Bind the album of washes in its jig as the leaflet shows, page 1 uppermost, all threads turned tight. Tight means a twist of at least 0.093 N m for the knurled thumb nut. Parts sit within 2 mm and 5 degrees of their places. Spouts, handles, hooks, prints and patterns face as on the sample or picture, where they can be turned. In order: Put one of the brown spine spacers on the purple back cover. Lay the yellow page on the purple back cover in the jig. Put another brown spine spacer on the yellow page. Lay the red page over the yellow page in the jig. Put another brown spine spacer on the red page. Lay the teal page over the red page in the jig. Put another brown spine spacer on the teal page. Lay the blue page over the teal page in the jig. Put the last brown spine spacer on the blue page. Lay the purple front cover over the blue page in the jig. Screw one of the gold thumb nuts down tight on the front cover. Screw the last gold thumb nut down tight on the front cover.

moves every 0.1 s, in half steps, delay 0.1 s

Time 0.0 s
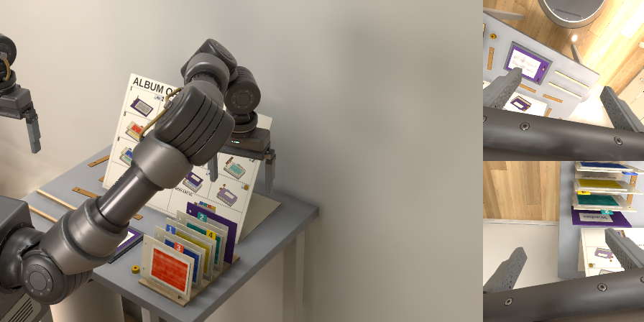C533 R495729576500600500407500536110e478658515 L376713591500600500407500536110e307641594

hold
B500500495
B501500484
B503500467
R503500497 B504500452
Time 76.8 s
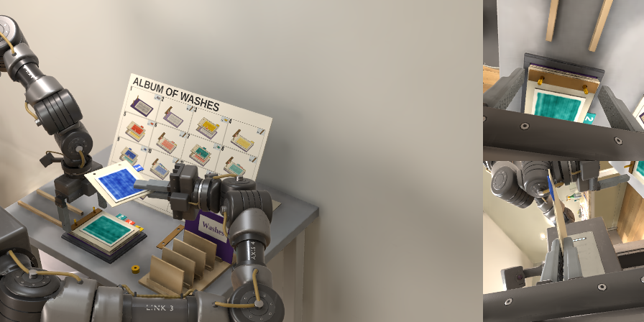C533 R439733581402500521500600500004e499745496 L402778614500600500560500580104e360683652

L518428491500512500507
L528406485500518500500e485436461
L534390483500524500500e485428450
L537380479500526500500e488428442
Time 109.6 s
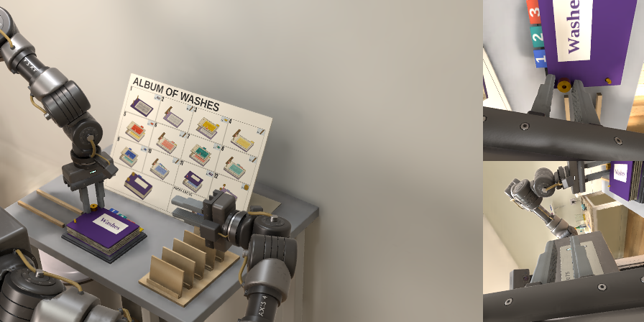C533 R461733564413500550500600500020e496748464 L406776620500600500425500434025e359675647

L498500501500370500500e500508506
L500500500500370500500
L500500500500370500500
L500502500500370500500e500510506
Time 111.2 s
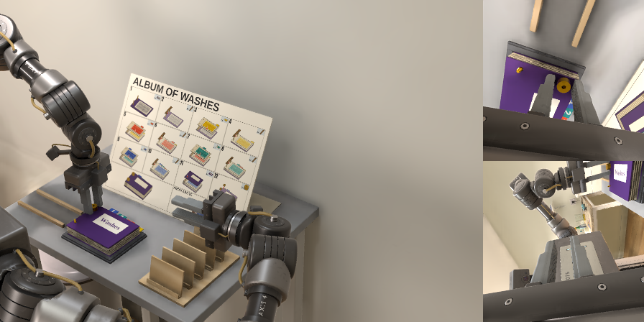C533 R461733564413500550500600500020e496748464 L406776620500600500541499591025e359683653

L500500500498378501475
L500500500500412500500
L500500500500452500500
hold
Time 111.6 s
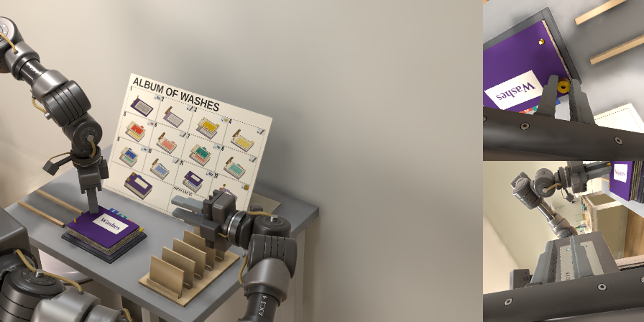C533 R461733564413500550500600500020e496748464 L406776620500600500471500596016e359685654

hold
L500500500500500500500
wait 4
L500500500500542500500
L500500500500586500500e500490494
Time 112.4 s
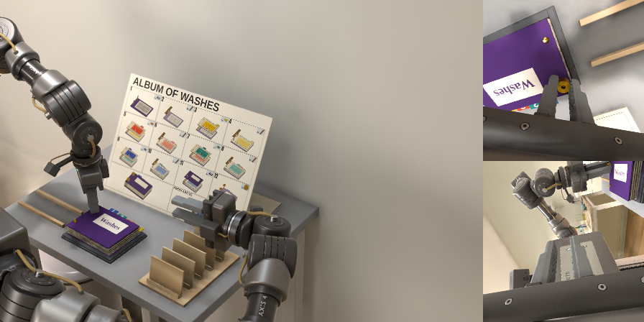C533 R461733564413500550500600500020e496748464 L406776620500600500468500595016e359685654

L500500500500616500500
L500500500500624500500
L500500500500628500500e500488494
L499500498500630500500
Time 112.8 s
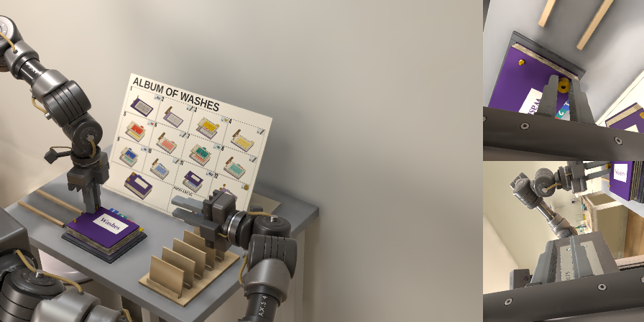C533 R461733564413500550500600500020e496748464 L406776620500600500544500590016e359684653

L499500498500630500500
L500500500500630500500e500490494
L500500500500630500500
L500500500500628500500e499486492
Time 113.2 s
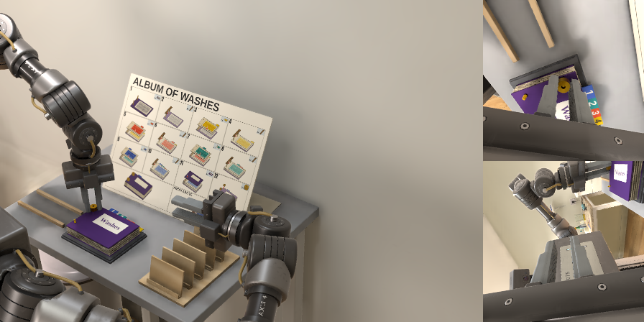C533 R461733564413500550500600500020e496748464 L406776620500600500598500521016e359681652

L500500500500630500500
L500500500500630500500
L500500500500630500500e500490494
L500502500500630500500
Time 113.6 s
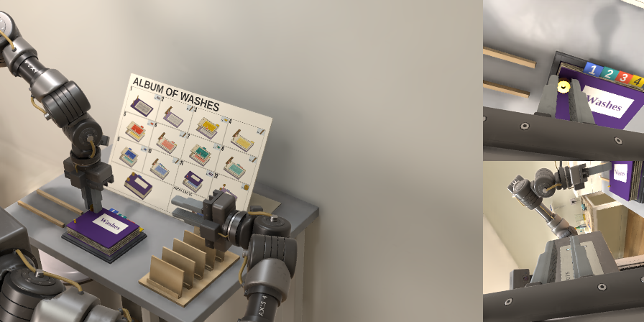C533 R461733564413500550500600500020e496748464 L406776620500600500578500438016e359679650

L500502500500630500500e499488492
L500502500500630500500
L500502500500630500500
L500502500500630500500e501488491
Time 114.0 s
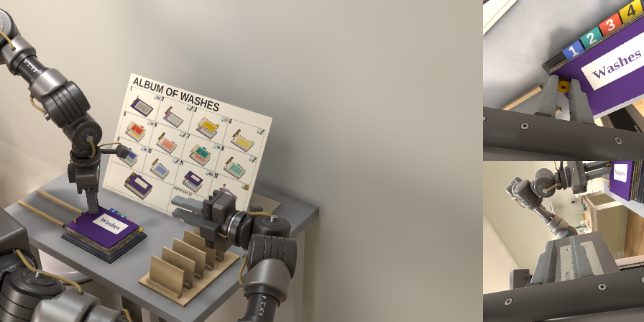C533 R461733564413500550500600500020e496748464 L406776620500600500501500400016e359677649

L500502500500632500500
L500502500500630500500
L500502500500630500500e501490491
L500502500500630500500
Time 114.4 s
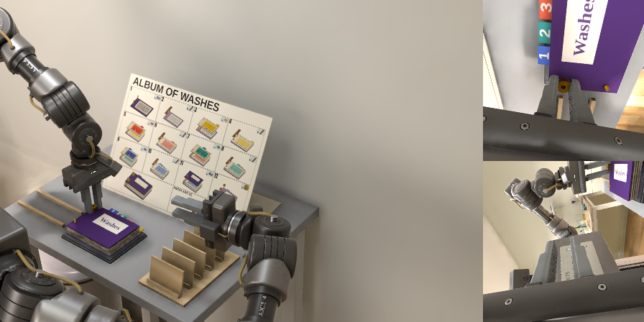C533 R461733564413500550500600500020e496748464 L406776620500600500422500437016e359675647

L500502500500630500500
L500502500500630500500e503490490
L501502502500630500500
L500502500500624500510
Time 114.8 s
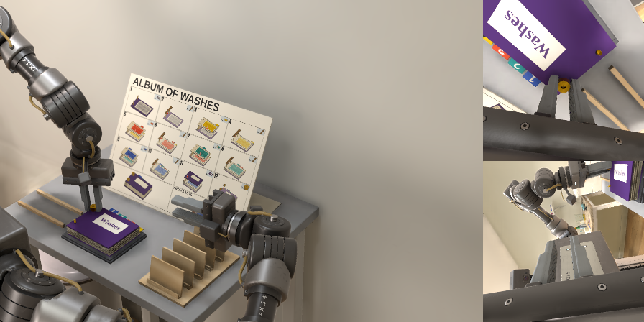C533 R461733564413500550500600500020e496748464 L406776620500600500402500521016e359673646

L500502500500588500509
hold
L500500500500476500500
L500498500500424500500e501502502
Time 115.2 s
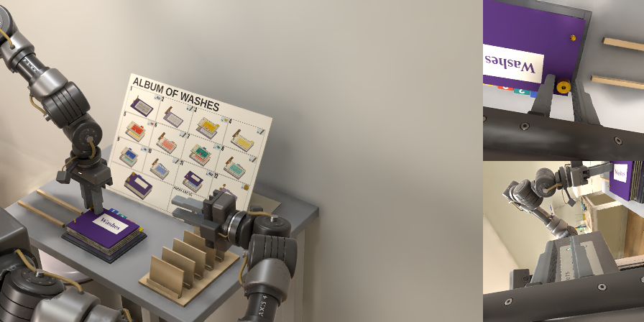C533 R461733564413500550500600500020e496748464 L406777620500600500423500564025e359672645

L498498501500390500500
L498500501500376500500
L500502500500370500500e499510509
L500500500500368500500
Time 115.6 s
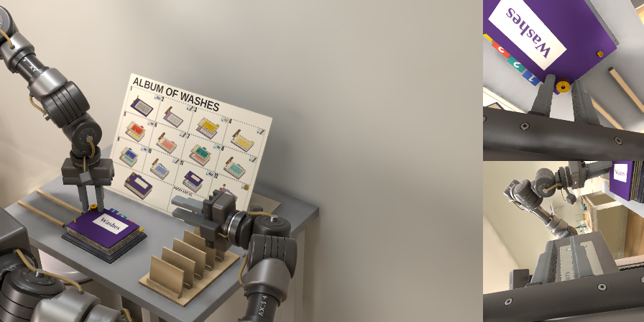C533 R461733564413500550500600500020e496748464 L406777620500600500400500495025e359673646

L500498500500370500500
L500500500500370500500e500510506
L501500502500370500500
L500500500500370500500
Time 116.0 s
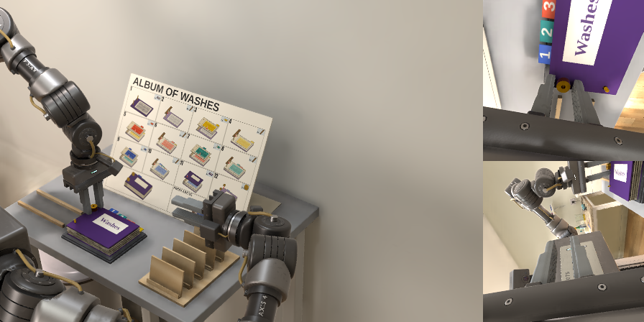C533 R461733564413500550500600500020e496748464 L406777620500600500441500419025e359675648

L500500500500370500500e501510508
L500500500500370500500
L500500500500370500500
L500500500500370500500e500510506
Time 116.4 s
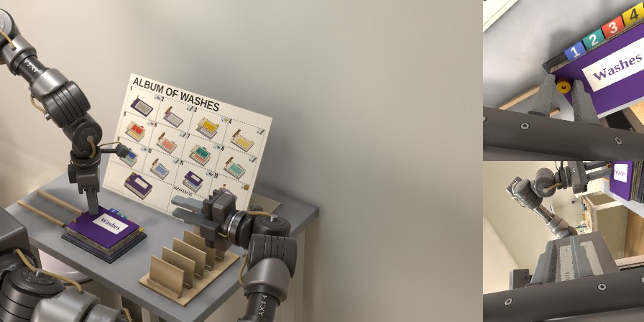C533 R461733564413500550500600500020e496748464 L406777620500600500526500404025e359677649

L500500500500370500500
L500500500500370500500
L497500499500370500500e500508504
L498500501500370500500
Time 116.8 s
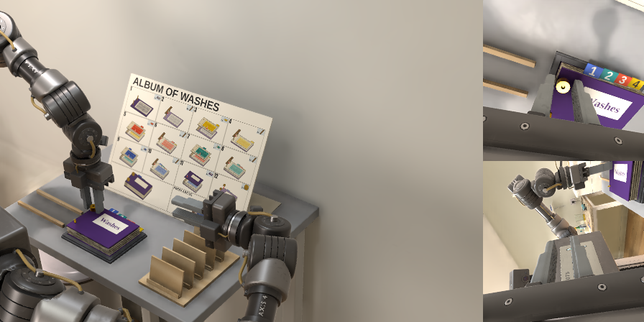C533 R461733564413500550500600500020e496748464 L406777620500600500592500460025e359680651

L500500500500370500500
L500500500500372500500e502510506
L500500500500370500500
L500500500500372500500
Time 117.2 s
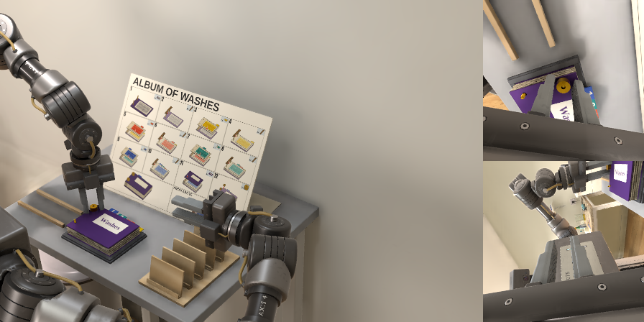C533 R461733564413500550500600500020e496748464 L406777620500600500589500546025e359682652

L500500500498368501500e500510506
L500500500498370501500
L500500500500370500500
L499500498500378500475e501508504
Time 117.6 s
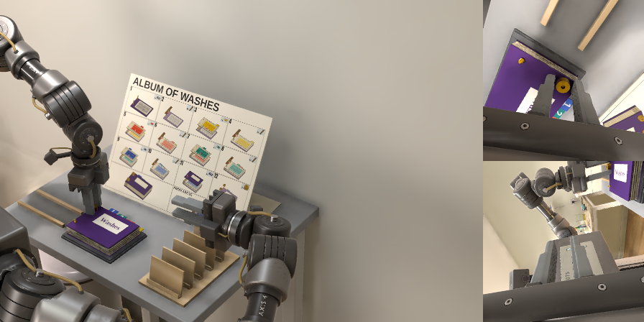C533 R461733564413500550500600500020e496748464 L406777620500600500520500598025e359684653

L500500500500412500500
L500500500500452500500
L500500500500482500500
hold
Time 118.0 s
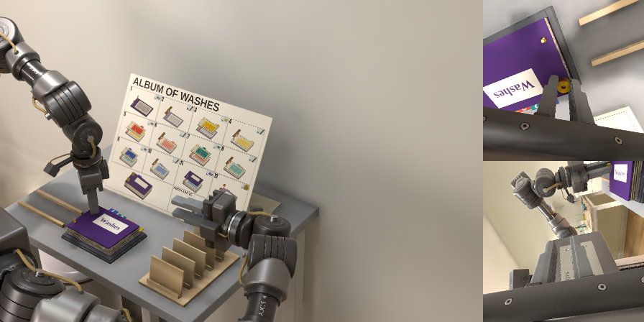C533 R461733564413500550500600500020e496748464 L406777620500600500468500595016e359685654

hold
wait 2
L500500500500542500500
L500500500500586500500
L500500500500616500500e500488494
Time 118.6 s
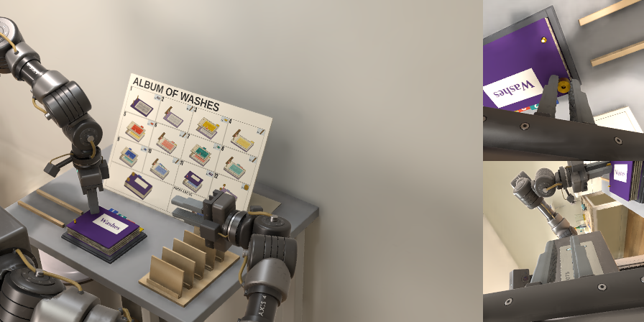C533 R461733564413500550500600500020e496748464 L406777620500600500475500597016e359685654

L498500501500624500500
L498500501500628500500
L500500500500630500500e499490492
L500500500500630500500
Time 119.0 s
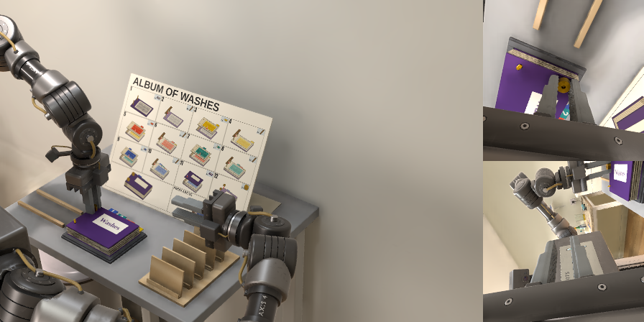C533 R461733564413500550500600500020e496748464 L406777620500600500554500584016e359683653

L500500500500630500500
L500500500500632500500e500488494
L500500500500630500500
L500500500500630500500
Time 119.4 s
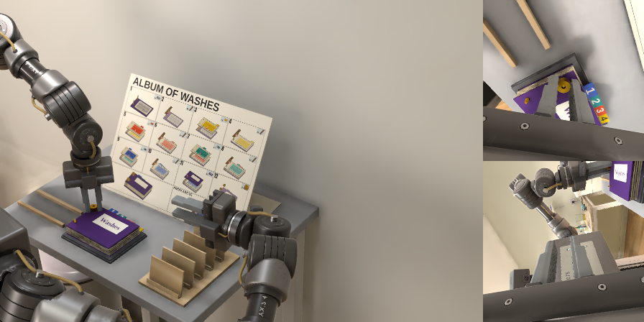C533 R461733564413500550500600500020e496748464 L406777620500600500599500510016e359681652

L500500500500630500500e500488494
L500500500500630500500
L500500500500630500500
L500500500500630500500e499488492
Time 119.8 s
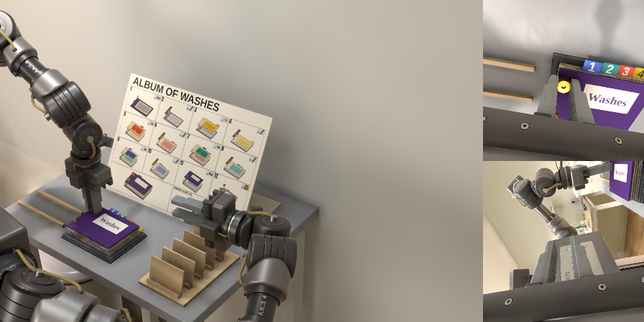C533 R461733564413500550500600500020e496748464 L406777620500600500570500429016e359679650

L500500500500630500500
L500500500500630500500
L500500500500630500500e499488492
L500500500500630500500
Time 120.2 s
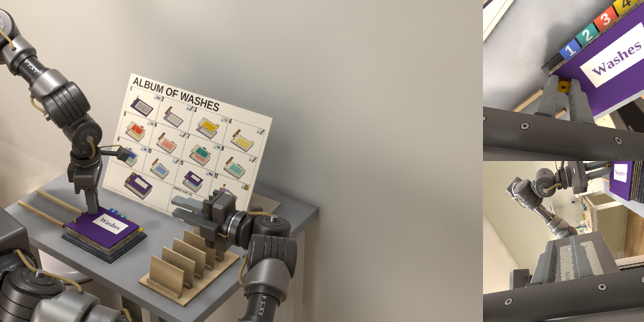C533 R461733564413500550500600500020e496748464 L406777620500600500489500401016e359677649

L500500500500630500500
L500500500500630500500e501490491
L500500500500630500500
L500500500500630500500
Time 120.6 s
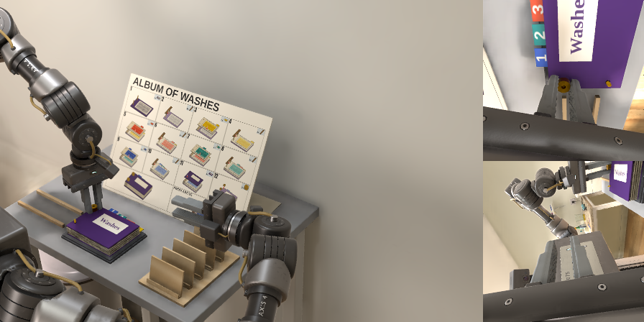C533 R461733564413500550500600500020e496748464 L406777620500600500416500446016e359675647

L500500500500630500500e502488489
L500500500500630500500
L500500500500624500510
L500500500500588500509
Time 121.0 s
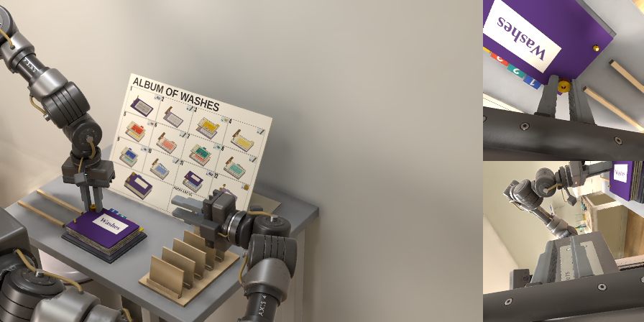C533 R461733564413500550500600500020e496748464 L406777620500600500405500532016e359673645

hold
L500500500500474500500
L500500500500422500500e501502502
L500500500500390500500
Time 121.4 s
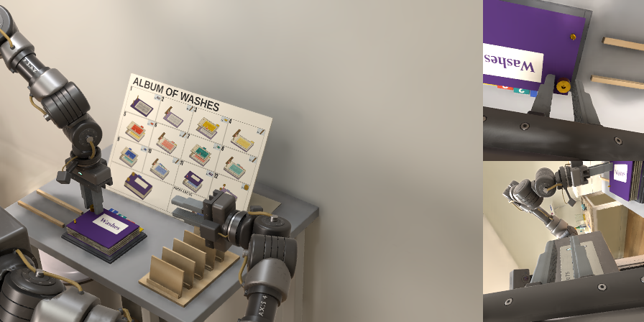C533 R461733564413500550500600500020e496748464 L406777620500600500420500560025e359673645

L500500500500376500500
L498500501500370500500e499510509
L498500501500370500500
L500498500500370500500
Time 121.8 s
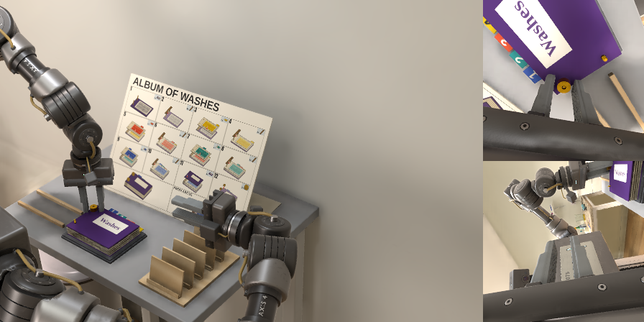C533 R461733564413500550500600500020e496748464 L406777620500600500401500484025e359674646

L499500498500372500500e498510507
L500500500500370500500
L500500500500370500500
L500498500500370500500e500508506
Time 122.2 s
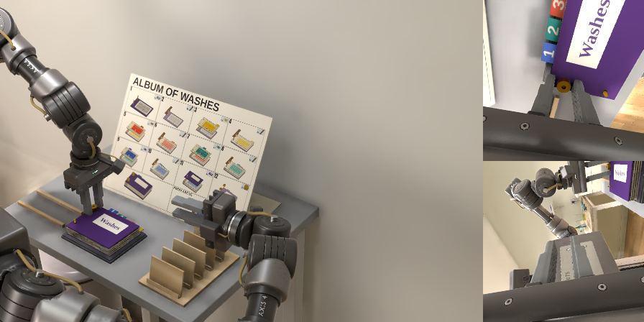C533 R461733564413500550500600500020e496748464 L406777620500600500451500413025e359676648

L500500500500370500500
L500500500500372500500
L500500500500370500500e500510506
L500500500500370500500
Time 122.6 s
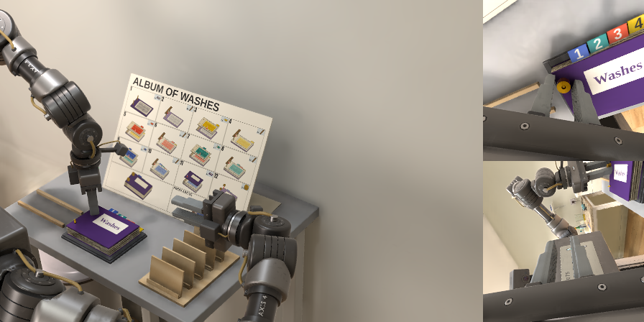C533 R461733564413500550500600500020e496748464 L406777620500600500537500407025e359678650

L500500500500370500500
L499500498500370500500e502510506
L500500500500370500500
L498498501500370500500
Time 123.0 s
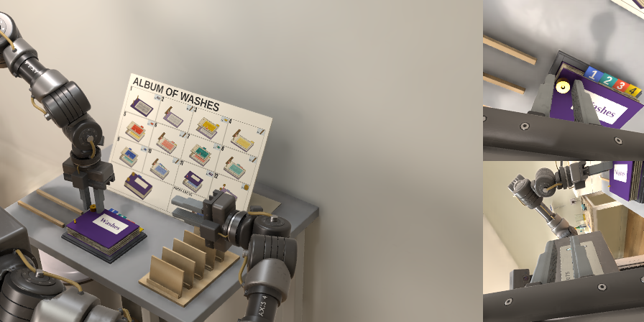C533 R461733564413500550500600500020e496748464 L406777620500600500595500470025e359681651

L498498501500370500500e500508504
L500500500500370500500
L500500500500370500500
L500500500500370500500e501508504
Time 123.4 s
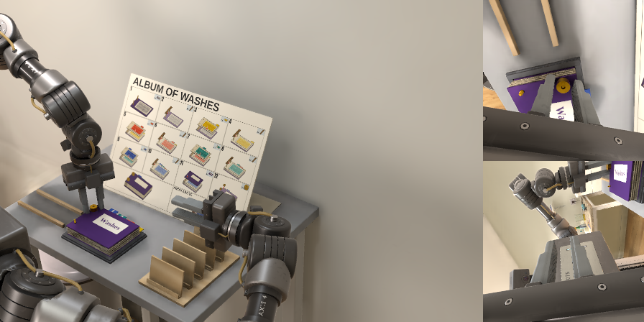C533 R461733564413500550500600500020e496748464 L406777620500600500583500555025e359682652

L500500500500370500500
L500500500500372500500
L499500498498378501475e500508506
L500500500498412501500
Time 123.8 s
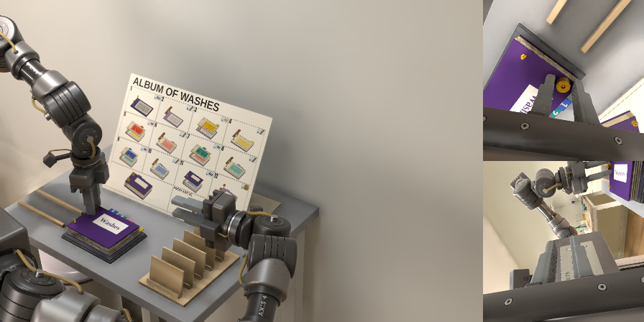C533 R461733564413500550500600500020e496748464 L406777620500600500510500600025e359684653

L500500500500452500500
L500500500500482500500
hold
hold
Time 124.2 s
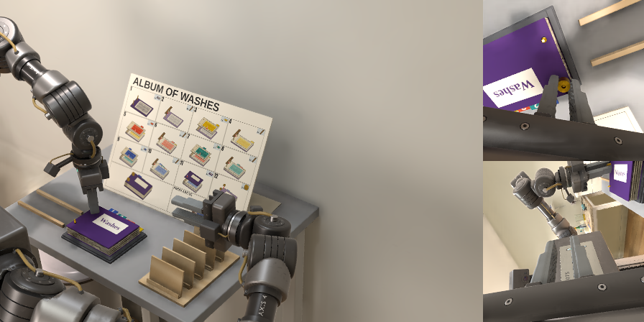C533 R461733564413500550500600500020e496748464 L406777620500600500468500595016e359685654

hold
hold
hold
L498500501500542500500
L498500501500586500500
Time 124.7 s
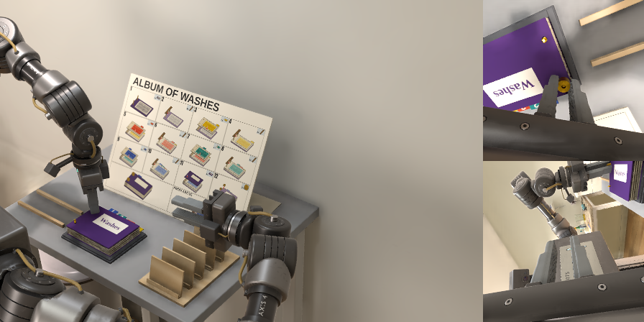C533 R461733564413500550500600500020e496748464 L406777620500600500469500595016e359685654

L500500500500614500500e500490494
L500500500500624500500
L500500500500628500500
L500500500500630500500e499488492
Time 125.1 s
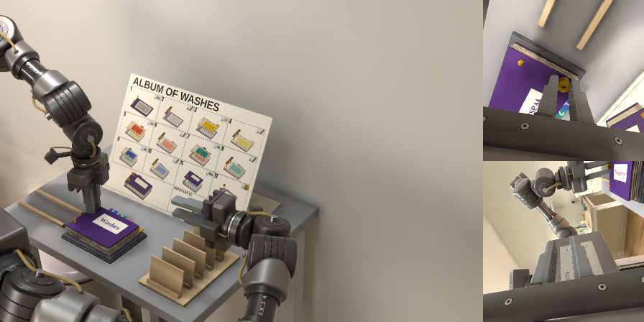C533 R461733564413500550500600500020e496748464 L406777620500600500545500589016e359684653

L500500500500630500500
L500500500500628500500
L500500500500628500500e500488494
L500500500500630500500
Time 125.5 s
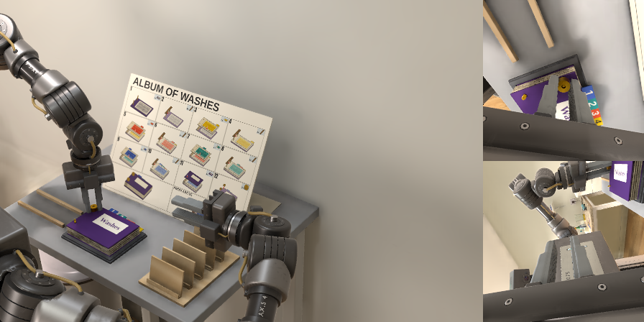C533 R461733564413500550500600500020e496749464 L406777620500600500598500522016e359682652

L500500500500632500500
L500500500500630500500e498490494
L500500500500628500500
L500500500500628500500e499486492
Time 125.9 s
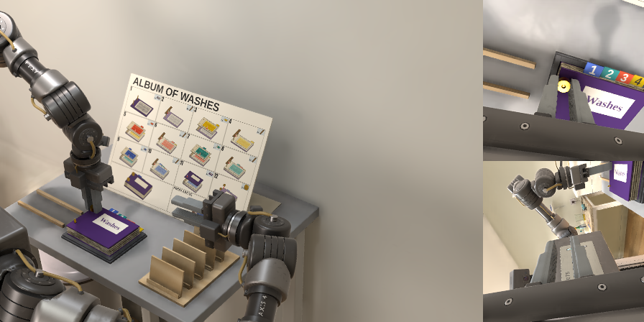C533 R461733564413500550500600500020e496748464 L406777620500600500578500437016e359680650

L500500500500630500500
L500500500500630500500
L500500500500630500500e501490491
L500500500500630500500
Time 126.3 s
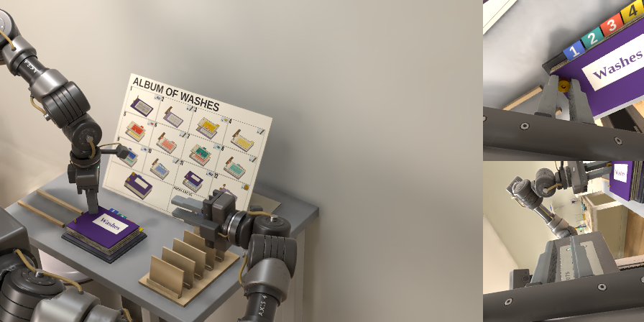C533 R461733564413500550500600500020e496748464 L406777620500600500500500400016e359678649

L500500500500630500500
L500500500500630500500e502488489
L500500500500630500500
L500500500500630500500
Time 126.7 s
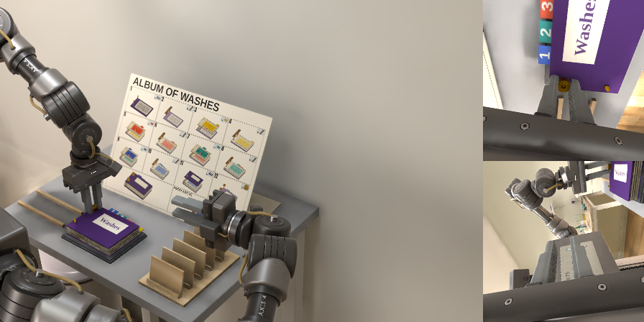C533 R461733564413500550500600500020e496748464 L406777620500600500422500437016e359676648

L500500500500630500500
L500500500500630500500e504488488
L500500500500630500500
L500500500500622500510
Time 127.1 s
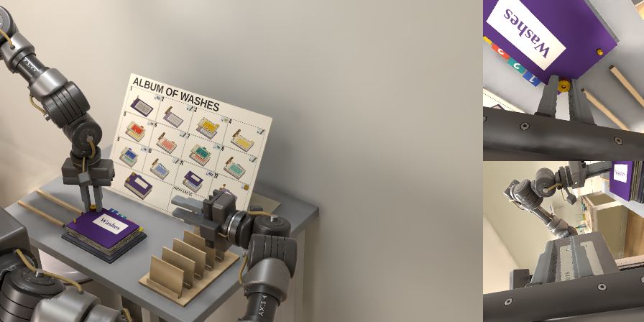C533 R461733564413500550500600500020e496748464 L406777620500600500402500520016e359674646

L500500500500590500509
hold
L500500500500478500500e500498496
L500500500500426500500
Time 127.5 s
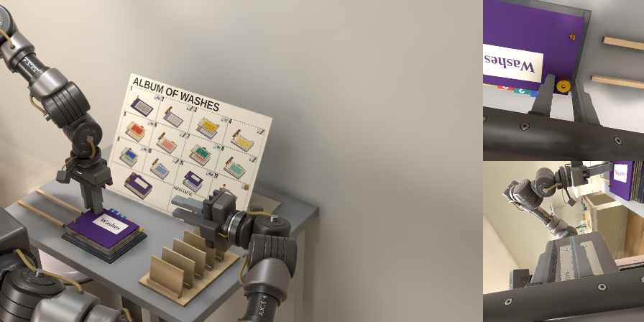C533 R461733564413500550500600500020e496748464 L406777620500600500424500565025e359672645

L500500500500392500500
L500500500500380500500
L498500501500376500500e500508506
L500500500500376500500
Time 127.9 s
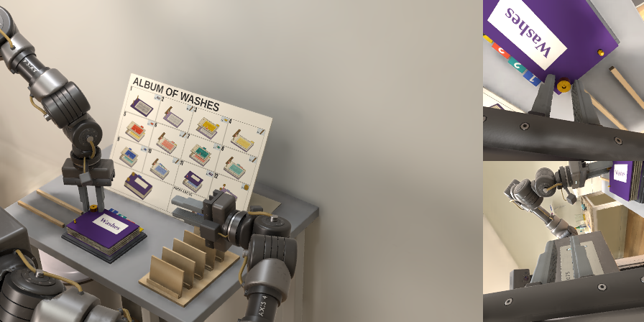C533 R461733564413500550500600500020e496748464 L406777620500600500400500498025e359674646

L499498498500376500500
L499500498500376500500e500508506
L498500501500376500500
L500500500500376500500
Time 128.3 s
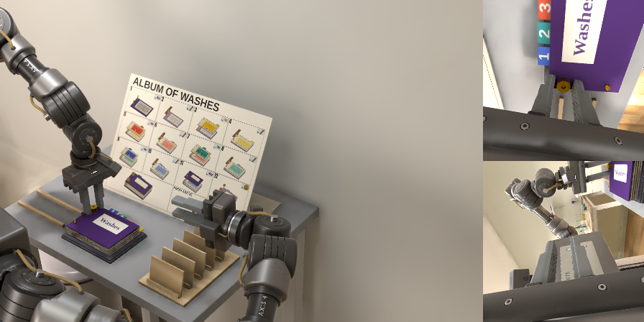C533 R461733564413500550500600500020e496748464 L406777620500600500436500423025e359675648

L500500500500376500500
L500500500500376500500e500506504
L500500500500376500500
L500498500500376500500
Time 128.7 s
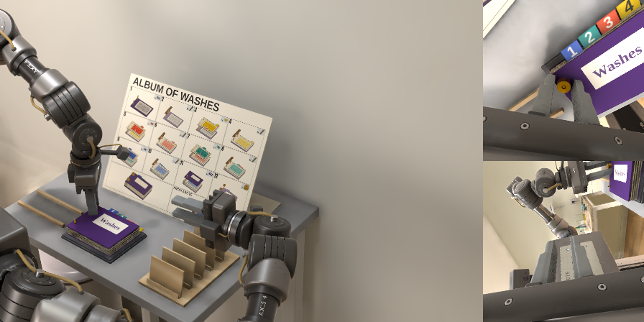C533 R461733564413500550500600500020e496748464 L406777620500600500516500401025e359678649

L500500500500376500500
L500500500500376500500e502508506
L500500500500376500500
L500498500500376500500
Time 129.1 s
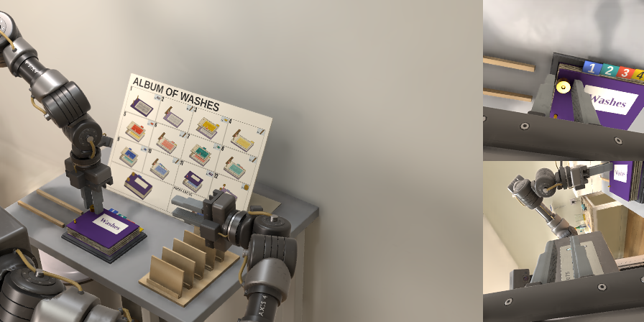C533 R461733564413500550500600500020e496748464 L406777620500600500585500447025e359680651

L498500501500374500500e500508504
L498500501500374500500
L500500500500376500500
L500500500500384500475e501508504
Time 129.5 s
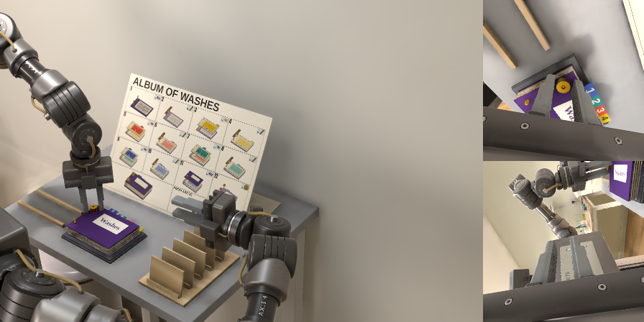C533 R461733564413500550500600500020e496748464 L406777620500600500596500530025e359681652

L500500500500416500500
L499500498500452500500
hold
L500500500
